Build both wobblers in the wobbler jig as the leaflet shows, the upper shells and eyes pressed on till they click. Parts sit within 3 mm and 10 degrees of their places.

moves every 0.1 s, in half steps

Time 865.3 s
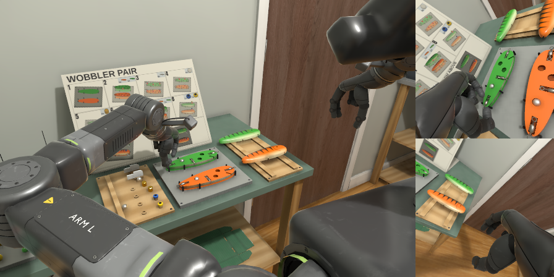C529 R591578419500600500465500594054t515512624i524581625m506582626r490540566l478540559e672551373 L471612418500600500485500401012t518472607i518434608m506456574r490459566l479461560e438565324

L447496420498462499500
L447500420498462499500
L449498421500462500500
L449500419500464500500
L449500421498464499500
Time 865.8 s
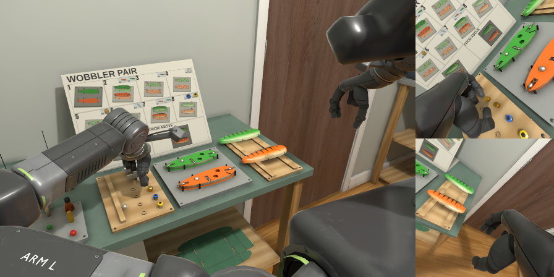C529 R590578419500600499465500594054t515512624i524581625m506582626r490540566l478540559e672551373 L459612399500600501516501401012t518472607i517434608m506456574r490459566l479461560e429564303

L450502422498462499500
L454514428497464501500
L459524437497468501500e492504446
L475532460500476500500
L491530482500484500500
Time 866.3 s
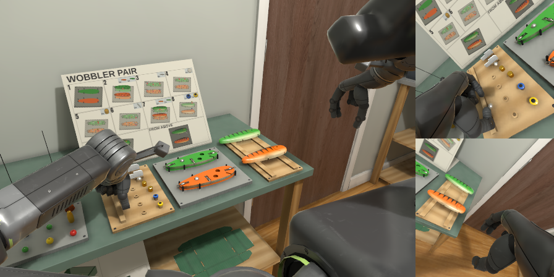C529 R590578419500600500465500594054t515512624i524581625m506582626r490540566l478540559e672551373 L448617382500600501545500411012t518472607i517434608m506456574r490459566l479461560e426566288

L498522495
hold
hold
hold
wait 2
L502496501
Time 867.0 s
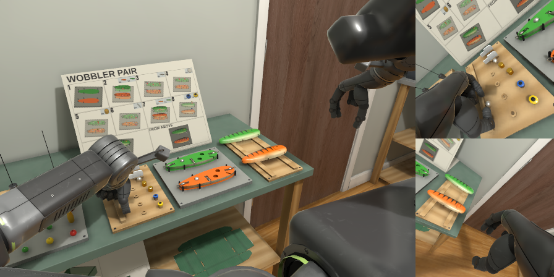C529 R590578419500600500465500594054t515512624i524581625m506582626r490540566l478540559e672551373 L448619382500600500547500412012t518472607i517434608m506456574r490459566l479461560e426567288

hold
hold
hold
L502508496
L503516497
L502520496
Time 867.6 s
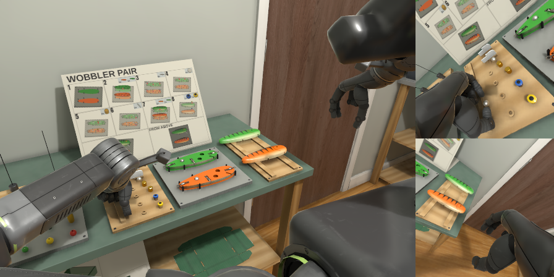C529 R590578419500600500465500594054t515512624i524581625m506582626r490540566l478540559e672551373 L448621382500600500547500412012t518472607i517434608m506456574r490459566l479461560e426567288

L501514498
hold
hold
hold
Lt500495500i501505500
hold
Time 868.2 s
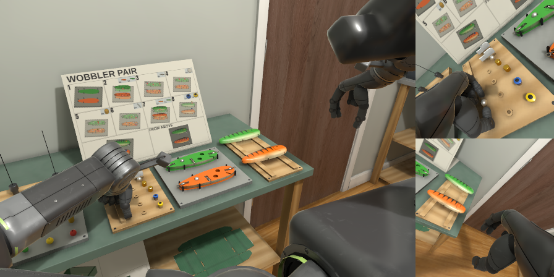C529 R590578419500600500465500594054t515512624i524581625m506582626r490540566l478540559e672551373 L448623382500600500547500412009t518470607i518436608m506456574r490459566l479461560e426568288

hold
Li500505500
Lt500499500i500505500
Lt500499500i500505500
Lt500499500i500501500
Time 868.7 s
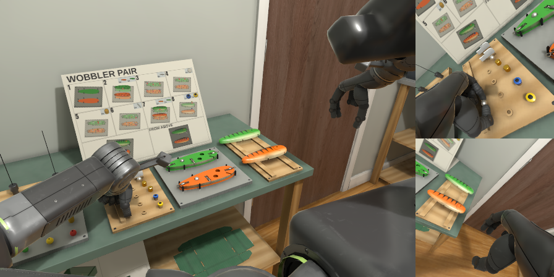C529 R590578419500600500465500594054t515512624i524581625m506582626r490540566l478540559e672551373 L448623382500600500547500412003t518467607i518442608m506456574r490459566l479461560e426568288

Lt500499499i500501499m500500499r500500499l500500499
Lt500499498m500500497r500500497l500499498
Lt500498499i500503499l501500497
Lt500498499m500500497r500500497l501500497
Lm500500497r499500497l500499498
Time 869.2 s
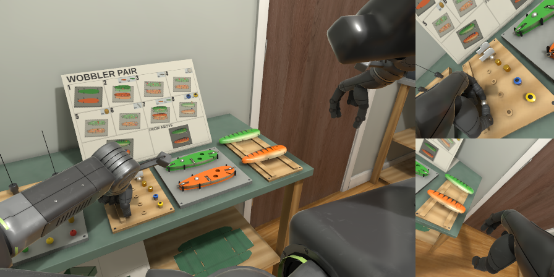C529 R590578419500600500465500594054t515512624i524581625m506582626r490540566l478540559e672551373 L448623382500600500547500412003t518467606i518443608m506456571r491459562l479461556e426568288

hold
Lt500498499l500499499
L501488498
L502474501
L511452505
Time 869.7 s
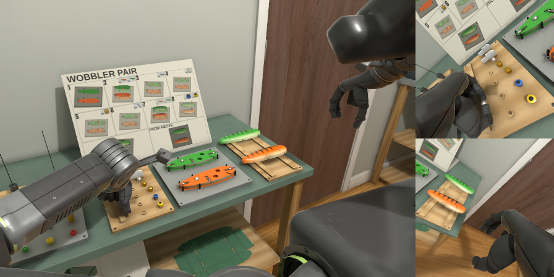C529 R590578419500600500465500594054t515512624i524581625m506582626r490540566l478540559e672551373 L448620382500600500547500412002t518466606i518442608m506456569r490459561l479460555e426567288

L523440513
L549448527e508476550
L575464544e516476580
L588482552e522480594
L591492551e529488595
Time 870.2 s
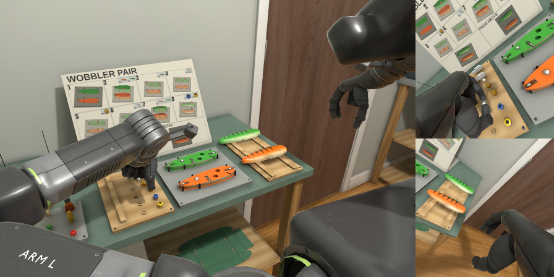C529 R590578419500600500465501594054t515512624i524581625m506582626r490540566l478540559e672551373 L464611392500600500547499412002t518466606i518442608m506456569r490459561l479460555e429562303

L593496552e535490596
L591498551e542492595
L589500550i500503498r500499500e548492591
L591498551
L591500551
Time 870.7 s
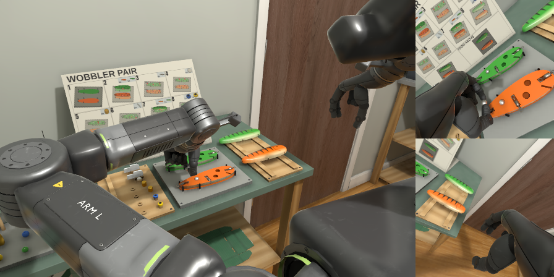C529 R591578419500600500465500594054t515512624i524581625m506582626r490540566l478540559e672551373 L486610405500600500547500412002t518466606i518443608m506456569r490459561l479460555e440560327

L589502550
L582508547e566500572
L572516540e559502558
L545524526
L520526509
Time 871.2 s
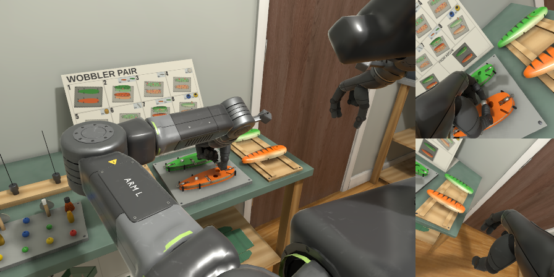C529 R591578419500600500465500594054t515512624i524581625m506582626r490540566l478540559e672551373 L506615417500600499547499412002t518466606i518443608m506456569r490459561l479460555e455561344

L502518501
hold
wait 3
L499498497
hold
L497498497
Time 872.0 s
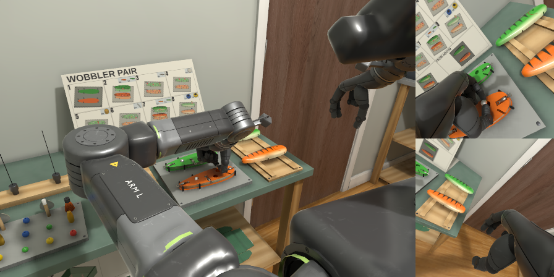C529 R591578419500600500465500594054t515512624i524581625m506582626r490540566l478540559e672551373 L506617417500600500547500412002t518466606i518443608m506456569r490459561l479460555e456562344

hold
hold
L499498497
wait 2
L498504499
L498508499
L498510499
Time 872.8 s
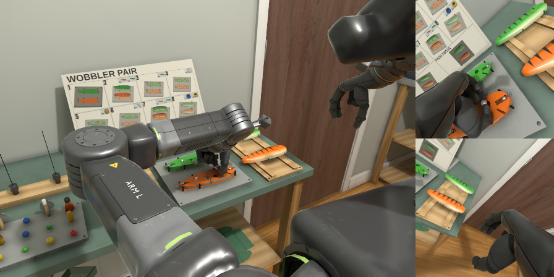C529 R591578419500600500465500594054t515512624i524581625m506582626r490540566l478540559e672551373 L506618417500600500547500412002t518466606i518443608m506456569r490459561l479460555e456563344

L499506497
L499502497
hold
hold
Lt500499500i500501499
Lt500501500i500501500
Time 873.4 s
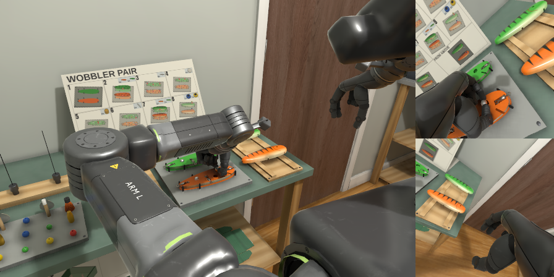C529 R591578419500600500465500594054t515512624i524581625m506582626r490540566l478540559e672551373 L506619417500600500547500412002t518466606i518443608m506456569r490459561l479460555e456564344

Li500499500
Lt500502500i500498500
Lt500502500i500497500
Lt500503501i499497500
Lt500502500i499496500m500500502r500500502l500500501
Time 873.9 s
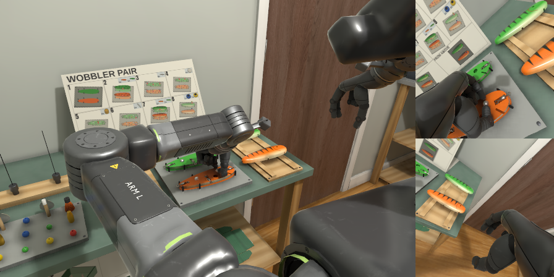C529 R591578419500600500465500594054t515512624i524581625m506582626r490540566l478540559e672551373 L506619417500600500547500412007t518469607i518440608m506456569r490459561l479460555e456564344

Lt500501500m500500504r500501503l500501502
Lm500500502l500501502
Lm500500502
Lr500500501l501500501
hold
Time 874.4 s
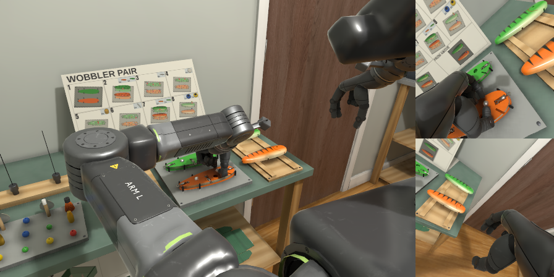C529 R591578419500600500465500594054t515512624i524581625m506582626r490540566l478540559e672551373 L506619417500600500547500412009t518470607i518437608m506456572r490460564l478461557e456564344

hold
L497482497500494500500t500502500i500497500m500500501r500500501l500500501
L490466498500486500500
L467460496500466500500m500500502r500500501l500500501
L439468489500448500500r500500501e499480497
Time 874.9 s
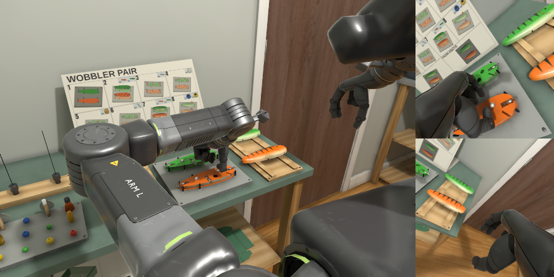C529 R591578419500600500465500594054t515512624i524581625m506582626r490540566l478540559e672551373 L504615417500600500553500415012t518472607i518434608m506457573r490460565l479461559e456562344

L420480487500438500500
L412490486500434500500
L409496486500430500500l500500501
L409498486499430502500
L410500485499432502500e501490498
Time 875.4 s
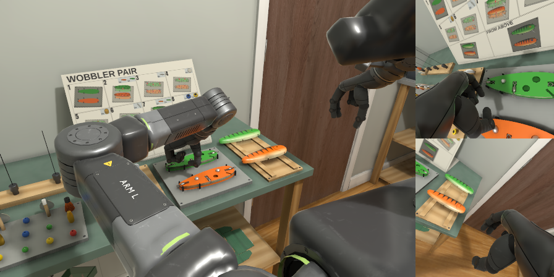C529 R591578419500600500465500594054t515512624i524581625m506582626r490540566l478540559e672551373 L480611414501600500594500465013t518472607i518434608m506457574r490460566l478461560e454561343

L410500485499432502500e505468498
L407498486500432500500e509456500
L411502487500432500500e513472506
L416512487500434500500e515490511
L428522489499440502500e517506515
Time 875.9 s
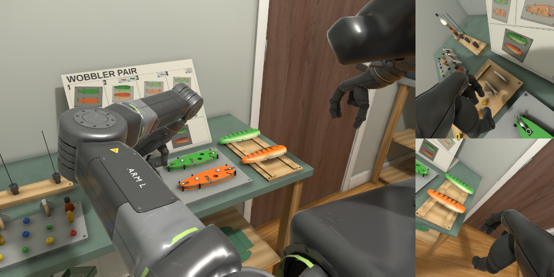C529 R591578419500600500465500594054t515512624i524581625m506582626r490540566l478540559e672551373 L460612411501600500598499520013t518472607i518434608m506457574r490460566l478461560e456554343

L456528491499456502500e517516517
L483530494500474500500
L495520496500488500500
hold
hold
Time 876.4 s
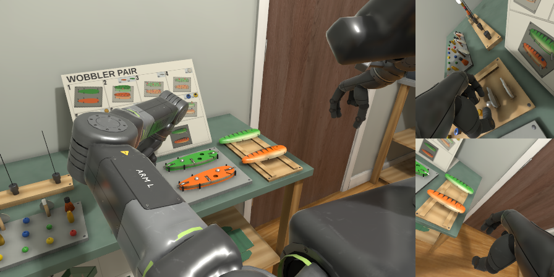C529 R591578419500600500465500594054t515512624i524581625m506582626r490540566l478540559e672551373 L451619409500600500588500547013t518472607i518434608m506457574r490460566l478461560e458557346

L500508500
L500518500
L498520499
L498514499
L499506497
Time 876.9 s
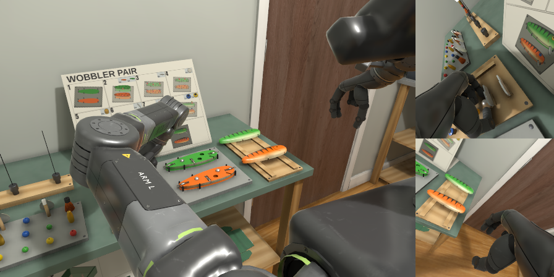C529 R591578419500600500465500594054t515512624i524581625m506582626r490540566l478540559e672551373 L451623410500600500588500547013t518472607i518434608m506457574r490460566l478461560e458560346

hold
L499498497
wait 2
Lt500495500i500505500
hold
Li500505500
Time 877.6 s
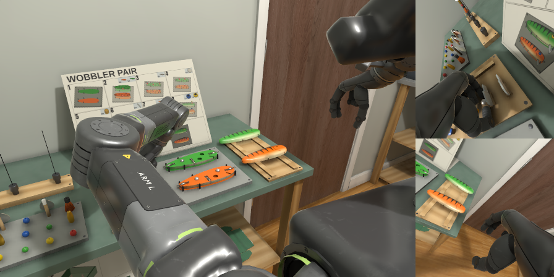C529 R591578419500600500465500594054t515512624i524581625m506582626r490540566l478540559e672551373 L452623410500600500588500547008t518469607i518437608m507457574r490460566l478461560e458560346

Li501505500
Lt500499500i501505500
Lt500499500i501505500
Li500501500
Lt500499499i500502499m500500499r500500499l501500499
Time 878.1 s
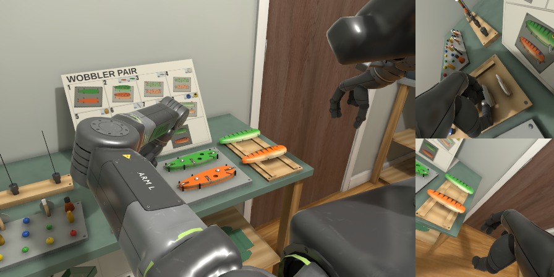C529 R591578419500600500465500594054t515512624i524581625m506582626r490540566l478540559e672551373 L452623410500600500588500547003t518467607i519442608m507457574r490460566l478461560e458560346

Lt500499498m500500497r500500497l501500497
Lt500497498i500503498
Lm500500497r500500497
Lm500500497r500499498l500499498
Lt500499500r500499498
